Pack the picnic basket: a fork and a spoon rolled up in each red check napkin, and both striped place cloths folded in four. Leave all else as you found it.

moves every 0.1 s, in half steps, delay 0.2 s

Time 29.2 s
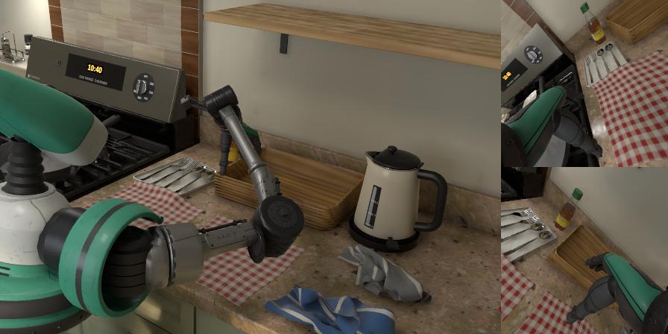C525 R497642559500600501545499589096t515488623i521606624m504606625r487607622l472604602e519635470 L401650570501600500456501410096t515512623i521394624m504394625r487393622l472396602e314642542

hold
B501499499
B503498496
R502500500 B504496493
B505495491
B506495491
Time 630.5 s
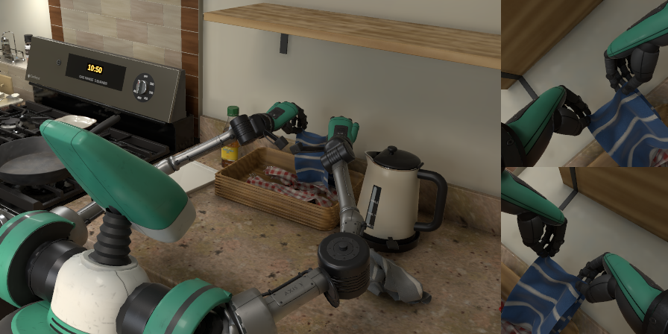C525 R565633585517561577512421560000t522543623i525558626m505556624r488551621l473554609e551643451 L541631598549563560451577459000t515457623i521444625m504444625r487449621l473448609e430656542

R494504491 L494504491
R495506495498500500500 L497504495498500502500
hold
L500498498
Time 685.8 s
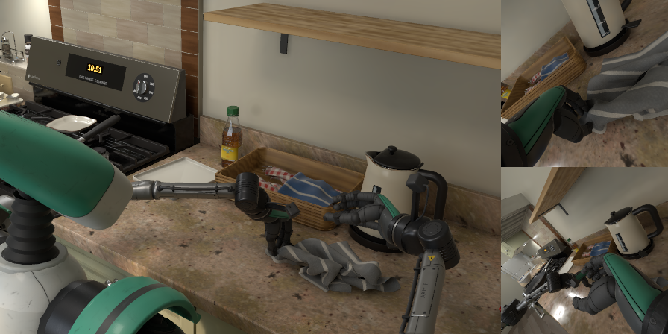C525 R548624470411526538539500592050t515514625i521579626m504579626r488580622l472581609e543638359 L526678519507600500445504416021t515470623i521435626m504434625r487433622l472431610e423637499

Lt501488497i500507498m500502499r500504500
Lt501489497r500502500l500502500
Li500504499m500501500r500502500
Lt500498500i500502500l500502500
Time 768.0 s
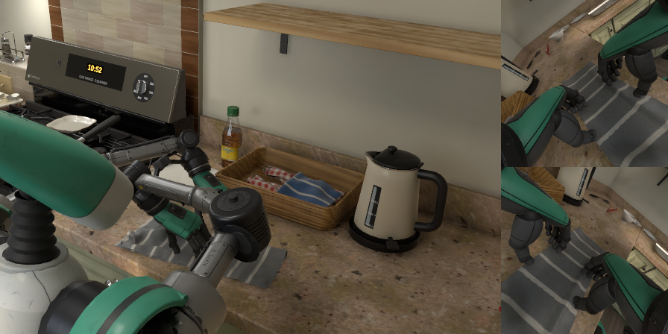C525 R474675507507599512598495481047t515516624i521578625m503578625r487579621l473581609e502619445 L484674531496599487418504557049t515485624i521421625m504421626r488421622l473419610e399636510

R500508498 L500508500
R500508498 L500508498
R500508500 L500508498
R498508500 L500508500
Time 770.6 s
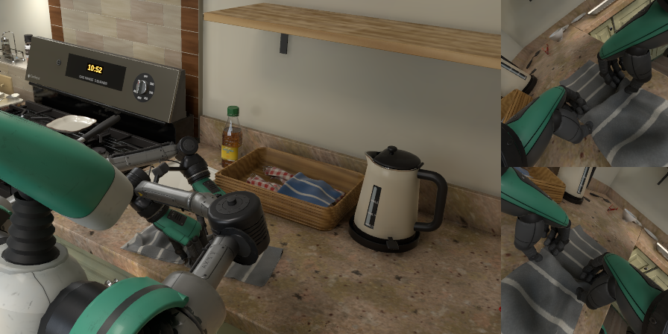C525 R474678507508599512598495481021t516531623i521568625m504568624r487567622l473569610e502621445 L485678531497599486418506557024t516470623i521431625m504431624r488432622l472431610e398638511

Rt499488502m500504501 Lt499510502i500499500m499497501r500499500
Rt499489502 L498510502t499510502
Rt499495502i500499500m500500501r500499500l500499500 Lt499508501i500501500m500500501r500502500l500501499
Rt500502500i500497499m500499500r500494500l500494500 Lt499507501m500501501
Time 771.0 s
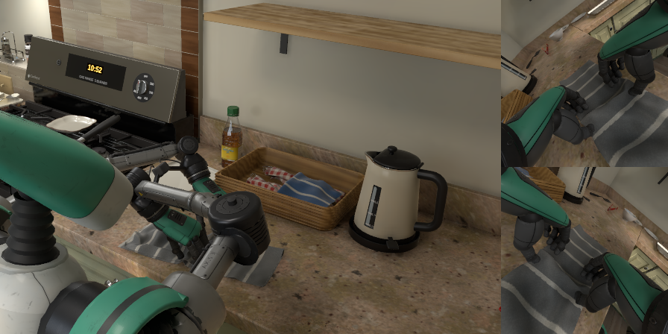C525 R474678507507599512598495481033t516524624i521572626m504572625r487573622l473575609e502621445 L485678531497599487418505557033t515475624i521428626m504427625r488427622l473426610e398638511

Rt500508499i500494499m500498500 Lm500502500
R500510502t500512497i500493498m500496499r500495500 Lm500502500
Rt500512497i500494499l500498500 Lt499501500i500502499m500503499r500502500l500502500
Rt500511497i500495499m500496499r500498500l500498500 Lt500496499i500504499r500506500l500506500
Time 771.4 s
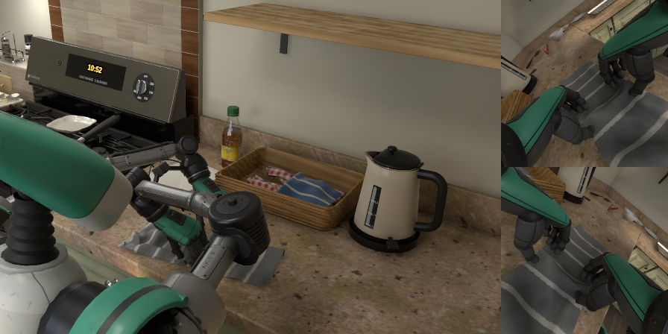C525 R473678507507599512598495481027t516527623i521568625m504571625r487567622l473569609e502621445 L485677531497599487418505557033t515477624i521429626m504428626r488429622l473427609e398638511

Rt500505499m500497500r500498500l500498500 Lt500490498i500506499m500503499
Rt500500501i500499501m500498501r500498500l500498500 Lt500486497i500507499m500503499
R500506500t500497502r500498500l500497500 L500510500t500486497i500507499m500504499r500502500l500502500
Rm500499501r500498500 Lt501488497i500507499m500505500r500502500l500503500
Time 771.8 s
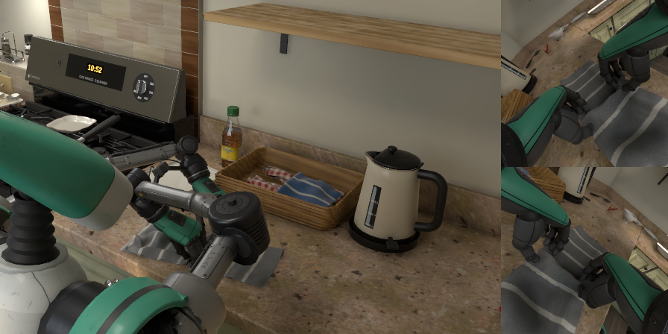C525 R474679507508599512598495481011t516539621i521562624m504567623r487564621l472567610e502621445 L484678531497599487418505557023t516471623i521434625m504431625r488434622l473432609e398638511

Rt500497501m500499501r500497500l500497500 Lt500495499i500504499r500503500l499503500
Rt499496501 Lt500498500r500503500l499504500
Rt499495501i500501500r500500501l500499500 Lt500501501i500502500m500502501r500504500
Rt499493502i500502501m499500502r500504500l500504500 Lt500502501i500501500l500503500
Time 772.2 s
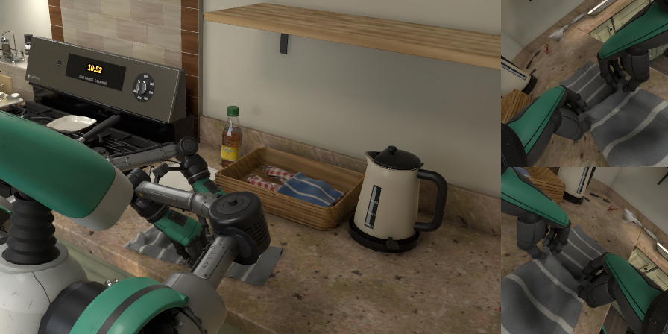C525 R474679507508599512598495481012t516536622i521562625m505566624r487562621l472564609e502621445 L485678531497599486418506557008t516461621i521440624m504436624r488437622l472435609e398638511

Rt499496501i500501500m499502501r500501500l500501500
Rt500502500i500498499m500501500r500499500l500499500 L498508502t499502501i500501500r500502500l500502500
Rt500506499i500495499m500500501 Lt499504502i500500501
Rr500498500 Lt499504501i500499501m500500501
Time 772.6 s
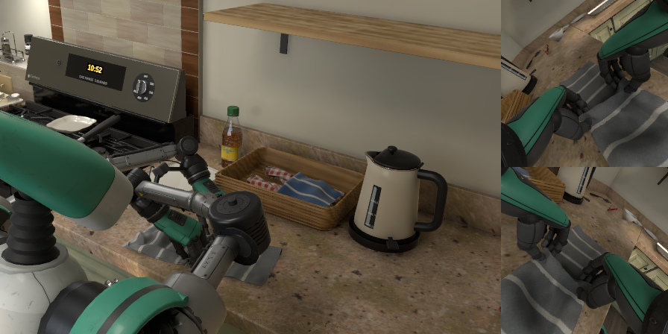C525 R474678507508599512598495481016t515534623i521563625m504566624r487563622l472565610e502621445 L485678531497599486418506557009t516462622i521440624m504437624r488441622l472439609e398638511

Rt500504499m500499500 Lr500501500l500501500
R500508500t500501500r500498500l500499500 Lt499503501m500501501r500501500
Rt500499501i500499500m500500501l500498500 Lt499503501
Rt500498501i499500500
Rt499497501i500501500 Ll500501500
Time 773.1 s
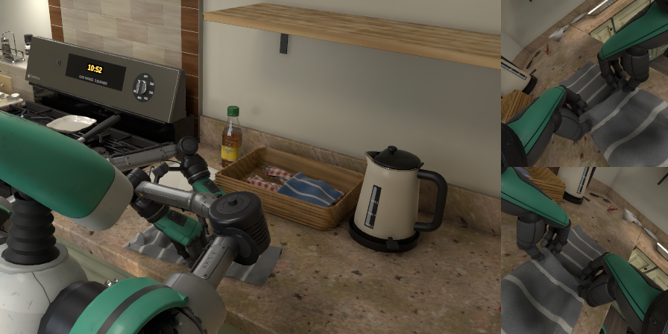C525 R474678507508599512598495481010t516538623i521560625m505565624r487560622l472562610e502621445 L485678531497599486418506557012t516465623i521439625m504437625r488443622l472440609e398638511

Rr500499500
Rt499496501r500501500l500501500 Lt499503501r500499500l500499501
Rt499495501m499500501r500503500l500503500 Li500499500m500499501r500495500l500495500
Rm499497501 Lm500501501l500495500
Rt499497501i500501500m499502501r500499500l500500499 Lt499504501
Rt500503499i500498499m500501500l500498500
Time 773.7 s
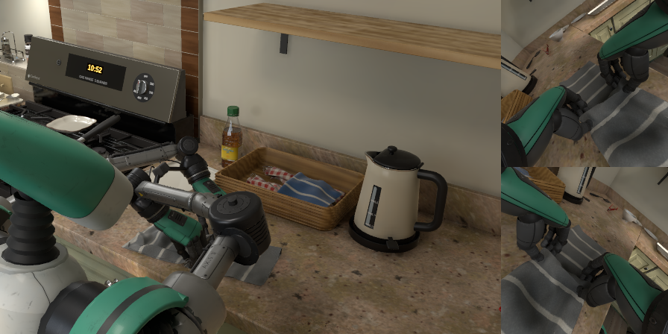C525 R474678507508599512598495481012t516536623i521561625m504564624r487561622l472563610e502621445 L485678531497599486418506557012t516466624i521439625m504438625r488440622l472438609e398638511

Rt501509498i500495499m500500499 L498510502t499504501
Rt501511497i500494499m500499500
Rt501513495i499493498m500497500 Lt499501501i500502500m500501500r500501500l500501500
R500506500t501517493i499491497m500495500r500499500l500499500 L498510502t500497500r500505500l500505500
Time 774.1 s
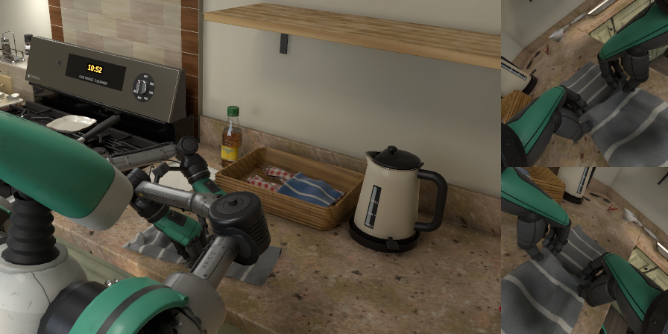C525 R474678507508599512598495481007t516539622i521559624m504564623r488560622l472562609e502621445 L485678531497599486418506557013t515467624i521438625m504439625r488438622l472436609e398638511

Rt501514494 Lt501490497i500505498m500503499
Rt500511496m500497500r500499500 Lt501486496i500507498m500504499r500505500l500505500
Rt501512495i500490497m500497500r500499500l500499500 Lt501487495m500504499
Rm500496499 Lt501488495i499507498m500504499
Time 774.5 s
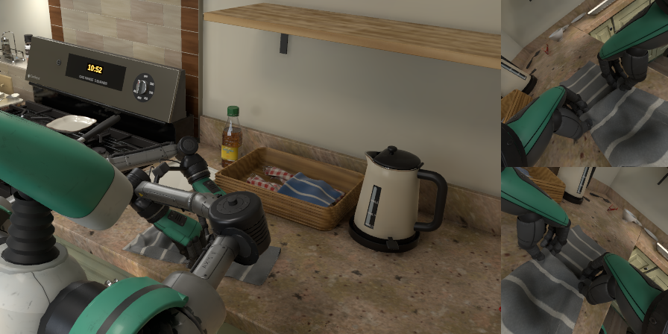C525 R474678507508599512598495481001t517544621i521559624m504562624r488559621l472561609e502621445 L485678531497599486418506557006t516462623i521441624m504440624r488442622l472440609e398638511

Rt501516493i499488496m500495499r500499500l500499500 Lt501488495m500504499r500501500
R500508500t501519491i499486495m500494499l500499500 L500508502i499507497
Rl500499500 Ll500501500
Rt502520490i500485494m500494498r500499500l500499500 Li500508497
R500508500i499484494m500494498l500499500 Li500508498
hold
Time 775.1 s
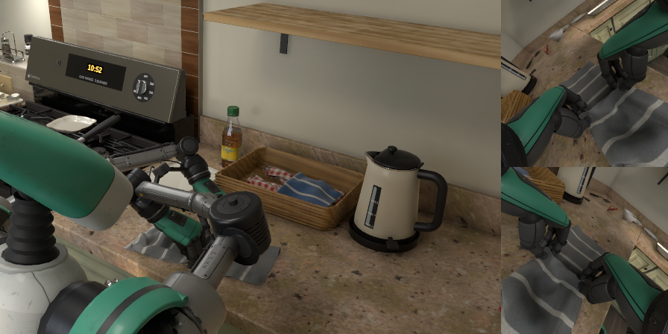C525 R474678507508599512598495481000t517545621i521559625m504561624r488556621l472559609e502621445 L485678530497599486418506557001t516458622i521442624m504442624r488445622l472443609e398638511

Lm500504499
Rt502520490l500499500 Lt501488495r500501500
Li499508497
Rm500494498 Ll500501500
Rr500500501
Rt502521489
hold
R500506500 L498506502
R500502500 L498504502
R500498500 L500498502m500504499
R500492500i500483493m501493498 L500492502
R500488500 L500488502t501487495
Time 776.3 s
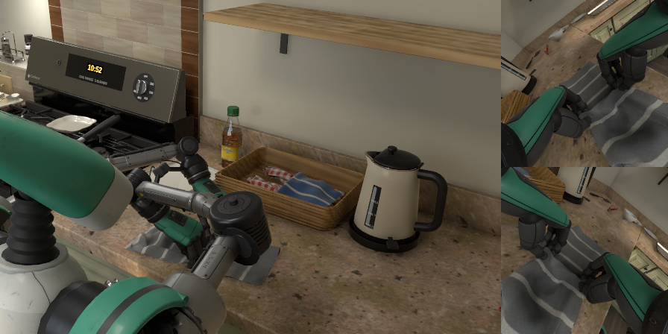C525 R474678507508599512598495481000t517545621i520559625m504561624r488555622l472558609e502621445 L485678530497599486418506557001t516458622i521443624m504442624r488446622l472444609e398638511

R500486498r500499500 L500486500
R500484498m500495498l500499500 L500484498m500504499
R500484500 L500484498i500509497r500501500
R500484500 L500484500
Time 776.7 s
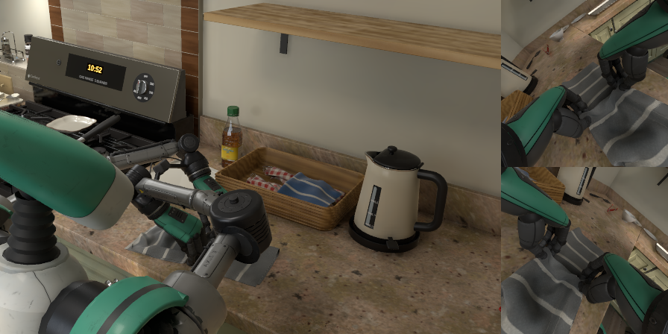C525 R474676507507599512598495481000t517545621i521559625m505559624r488555622l472558609e503620445 L485676531497599486418505557001t516458622i521442625m504443624r488446622l472444609e398637511

R500484500 L500484500
R500484500 L500484500m500505498l500501500e500486500
R500486500 L500484500t501486495
R500486500 L498486500
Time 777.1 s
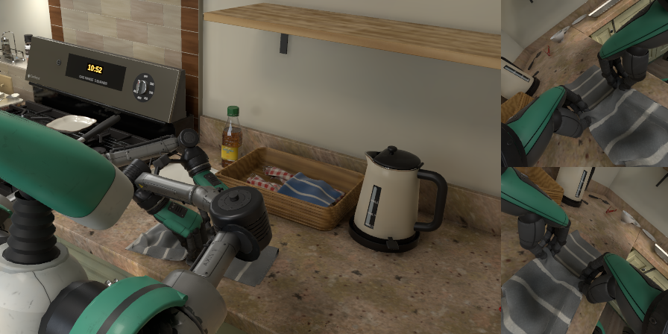C525 R474673507507599512598495481000t517545621i521559625m504558624r488554622l472557609e503618445 L485672531497599486418505557001t516458622i521442625m504443625r488447622l472444609e398636511

R500484500 L500486498r500501500
R500484500 L500484500i499510497m501505498
R500486500 L500486500t501486494l500501500
R500490500 L500490500
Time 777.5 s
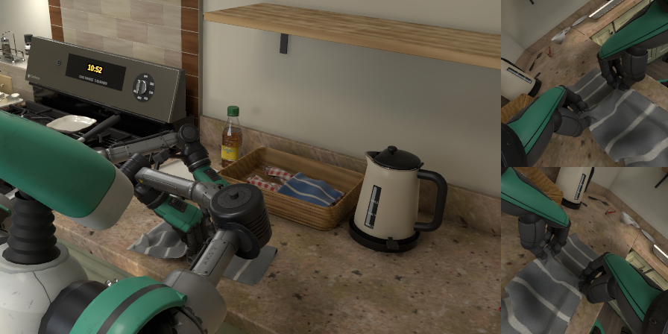C525 R474670507507599512598495481000t517545621i521559625m504558624r488554622l472557609e502616444 L485669531497599486418505557000t516458623i521442625m503443625r488447622l473445609e398633511

R500494500 L500494500i500511496r500501500
Lt501485494
hold
hold
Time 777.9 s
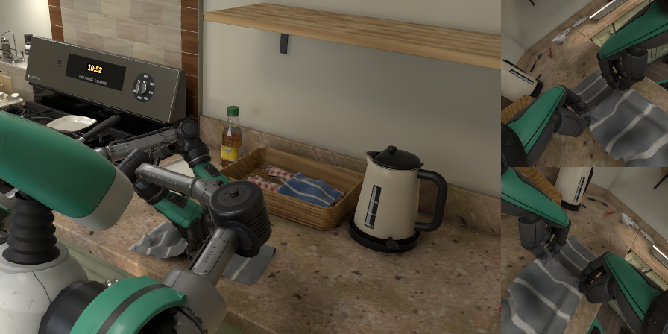C525 R474667507507599512598495481000t517545621i521559625m504558624r488554622l472557609e502615444 L485667531497599486418505557000t516458623i521442625m504443625r488448622l473446609e399632511

Lm500506498
hold
hold
hold
Ll500501500
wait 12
R500496498 L500496498
R500494500e496488499 L500494498
R500490500 L500490500
R500486500 L500486500
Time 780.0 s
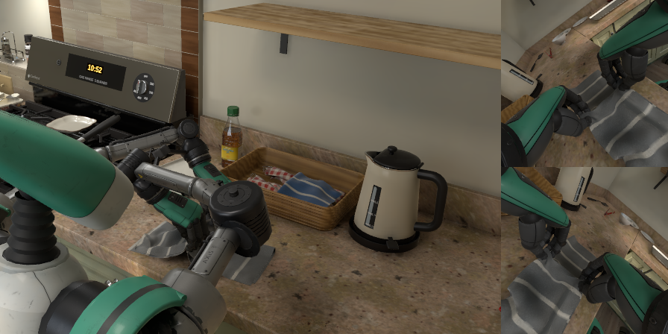C525 R474667507507599512598495481000t517545621i521559625m504558624r488554622l472557609e502615444 L485667531497599486418505557000t516458623i522443625m504444625r488448622l473447609e399632511

R500480498 L500480500
R500474500e497480495 L500474500
R500470500e493476497 L500470500
R500468500e494476493 L500468500
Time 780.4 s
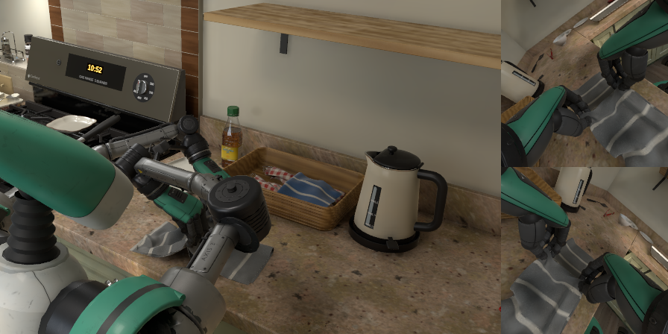C525 R474664507507599512598495481000t517545621i521559625m504558624r488554622l472557609e502613444 L485663531497599486418505557000t516458623i522443625m504444625r488448622l473447609e399631510

R500468500e491476496 L500468500
R502466502e489474496 L502466500
R500466500e491478496 L502466500
R500468500e493478493 L500468500
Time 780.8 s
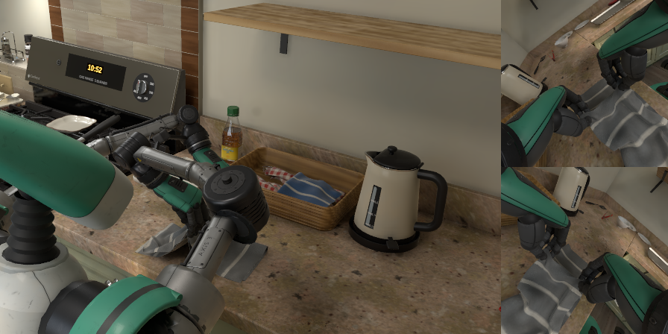C525 R474657507507599512598495481000t517545621i521559625m504558624r488554622l472557609e500608442 L485657531497599486418505557000t516458623i522443625m504444625r488448622l473447609e400628510

R500468500e490474492 L500468502
R500468502e490476492 L500468500
R500468500e491480494 L500468500
R500466500e491480494 L500466500
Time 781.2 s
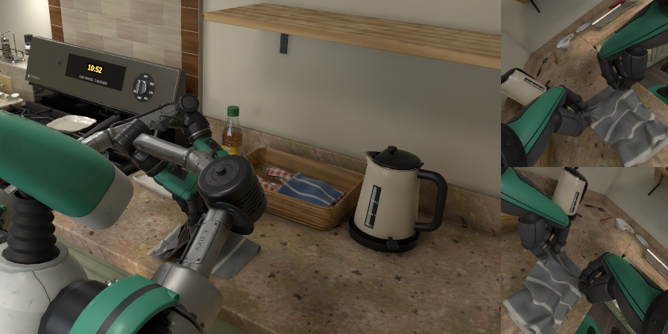C525 R474650507507599512598495481000t517545621i521559625m504558624r488554622l472557609e499602441 L485650531497599486418505557000t516458623i522443625m504444625r488448622l473447609e402625509

R502466500e491480494 L500468500
R502468500e492480491 L500468500
R500468500e488480492 L500468500
R500468502e486480493 L500468500
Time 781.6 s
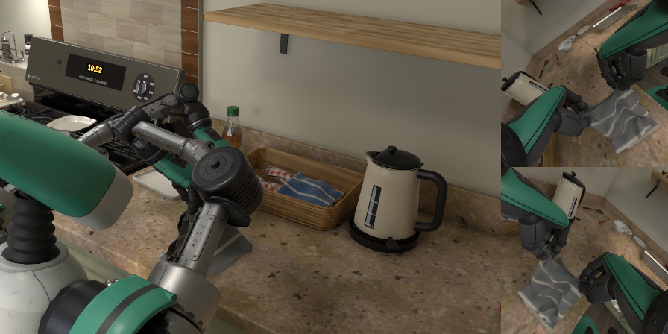C525 R475643507508599512598495481000t517545621i521559625m504558624r488554622l472557609e497598439 L485643531497599486418505557000t516458623i522443625m504444625r488448622l473447609e404621508

R500468500e486480493 L502466500
R500466500e486480493 L500466500
R500468500e488482492 L500468500
R502468500e490484492 L500468502
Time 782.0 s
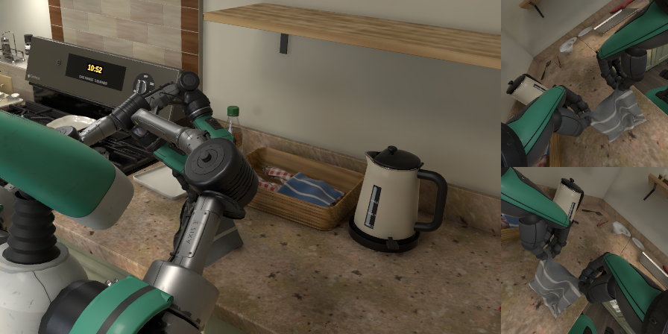C525 R475637508507599512598495481000t517545621i521559625m504558624r488554622l472557609e494594437 L485636531497599486418505557000t516458623i522443625m504444625r488448622l473447609e407617506

R504468501500496500500 L500468502500496500500
R507472503500492498500 L500472502500492500500
R511472504500488498500 L501474504500488498500
R513474503500486498500 L499474506500486498500
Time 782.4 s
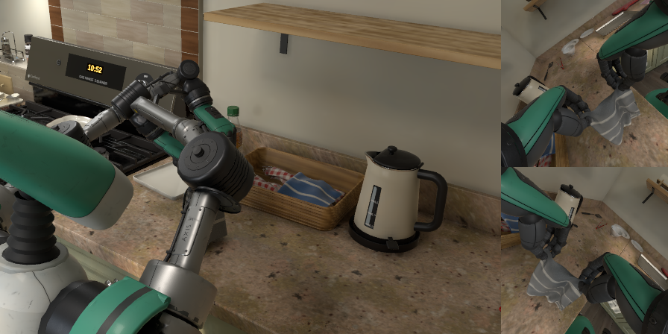C525 R475630508507599511598495483000t517545621i521559625m504558624r488554622l472557609e492590436 L485630532497599486417505556000t516458623i522443625m504444625r488448622l473447609e411613503

R517478503500482498500 L499476506502482498500
R519480502500478498500 L500478508502478498500
R521478504500478498500e518480476 L500480508500478498500
R519480504502480498500e511474473 L499480506500480498500
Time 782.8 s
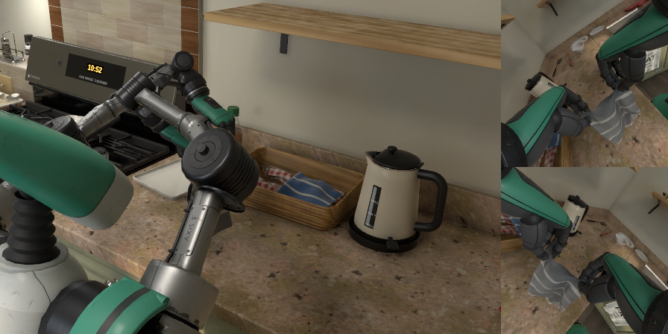C525 R478625509508599512600493495000t517545621i521559625m504558624r488554622l472557609e494588433 L485625533500599486411507546000t516458623i522443625m504444625r488448622l473447609e408612504

R511488502502486498500e505482483 L498486502500486498500
hold
hold
L500500502
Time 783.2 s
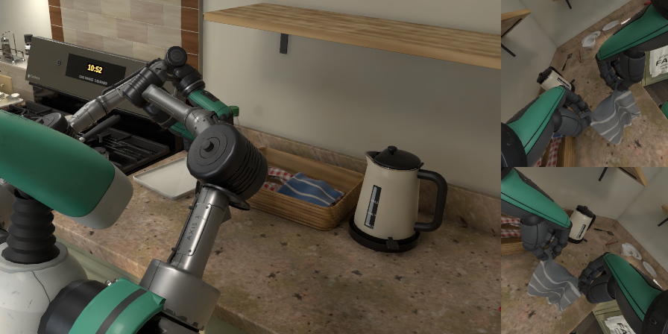C525 R482622509508599513599491507000t517545621i521559625m504558624r488554622l472557609e497584429 L485621534503599486406508534000t516458623i522443625m504444625r488448622l473447609e403611506

hold
R500498498
hold
R500498498 L500498498
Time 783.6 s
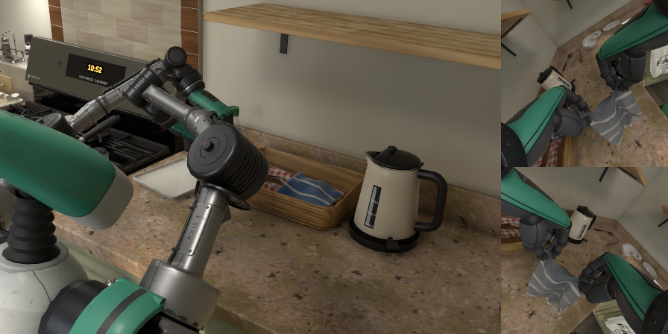C525 R482622510508599513599491507000t517545621i521559625m504558624r488554622l472557609e497584429 L485622534503599486406508534000t516458623i522443625m504444625r488448622l473447609e403611506

R500496498
hold
hold
hold
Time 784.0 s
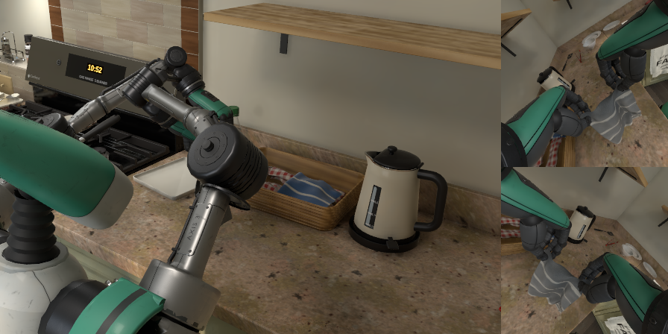C525 R482622509508599513599491507000t517545621i521559625m504558624r488554622l472557609e497584428 L485621534503599486406508534000t516458623i522443625m504444625r488448622l473447609e403611506

hold
hold
hold
R506492501498492500500 L500490502500490498500
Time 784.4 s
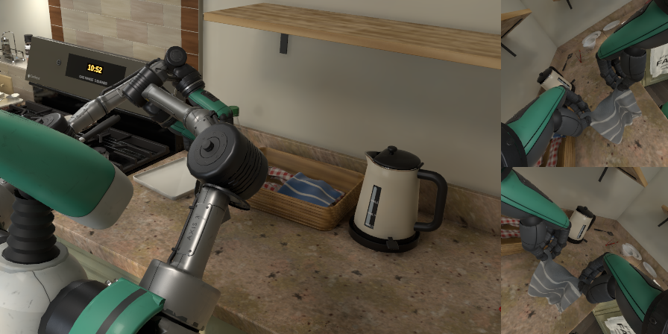C525 R482621509508599513599491507000t517545621i521559625m504558624r488554622l472557609e497584428 L485621534503599486406508534000t516458623i522443625m504444625r488448622l473447609e403611506

R515484503498482498500 L501482506500482498500
R519480504500476498500 L499480504500478498500
R521482504502476498500 L499484504502476498500
R520486506502478498500 L498486502501478496500e462494506
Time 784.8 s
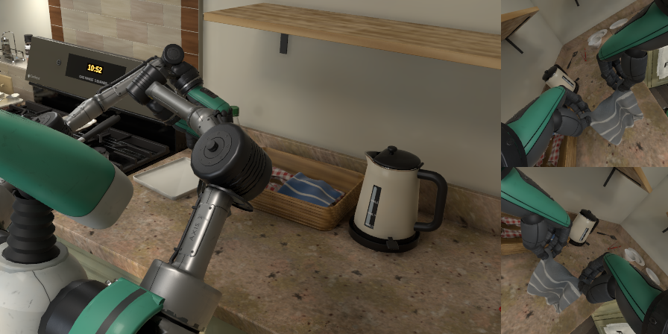C525 R484619510507599513598491516000t517545621i521559625m504558624r488554622l472557609e498583427 L486619535506599486404509526000t516458623i522443625m504444625r488448622l473447609e401610506

R518490509502478498500 L498488502501478496500
R516492509502478498500 L498490500501478496500
R518492507504478497500 L498492498501478496500
R516494507503478495500 L498494498504478497500
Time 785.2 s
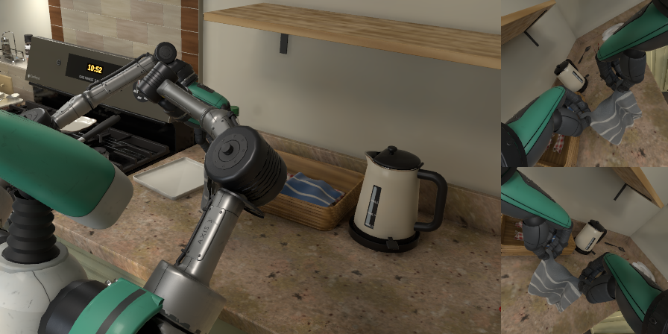C525 R488617511507599515594489532000t518545621i521559625m504558624r488554622l472557609e504583423 L486616536510599488401511510000t516458623i522443625m504444625r488448622l473447609e394609507

R516494507503478495500i499482493 L498494498504478497500
R516494507502476498500 L498494498501478496500
R516494509502476498500 L500494498501476496500
R516494509504478497500 L500494498503476495500
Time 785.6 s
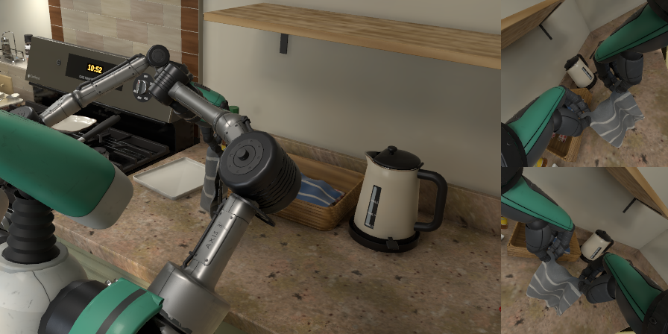C525 R491615513507598518587485547000t518545621i521560625m504558624r488554622l472557609e509583420 L485615536514599492401514493000t516458623i522443625m504444625r488448622l473447609e387609508

R516494509503478495500 L498494498504478497500
R516494507503478495500 L498494498502478498500e478486494
R516496507504478497500 L500492498501478496500
R516496509502478498500 L500494498503478495500
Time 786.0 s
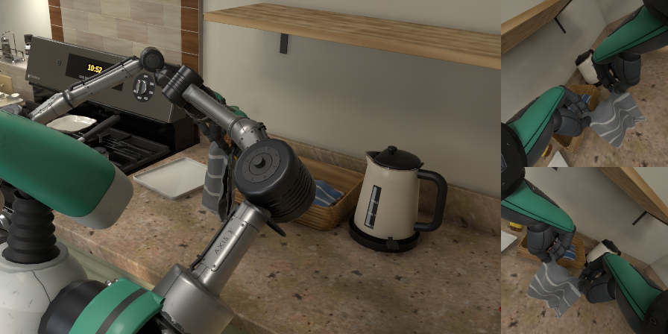C525 R495614515507598520577482561000t518546621i521560625m504558623r488554622l472557609e514585417 L485614536518598496404517477000t516458623i522443625m504444625r488448622l473447609e382608508

R516494509502478498500 L500494498504478497500
R516494509504478497500 L498494498502478498500
R516494507504476497500 L497494496502478498500
R516494507504476497500 L499494496503478495500
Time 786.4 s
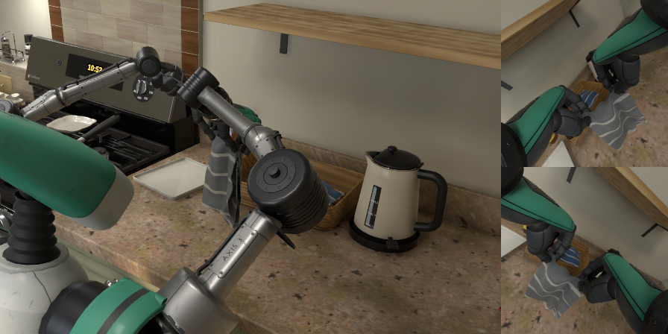C525 R498613517506597523566479572000t518546621i521560625m504558623r488554622l472557609e519587414 L485613536521598501410520462000t515458623i522443625m504444625r488448622l473447609e378605507

R516494509503478495500e518508486 L500494498503478495500
R516494509503478495500e516508489 L498494498502478498500
R516494509502478498500e516510489 L498494498502478498500
R516496507502480498500e516514490 L500496498502478498500
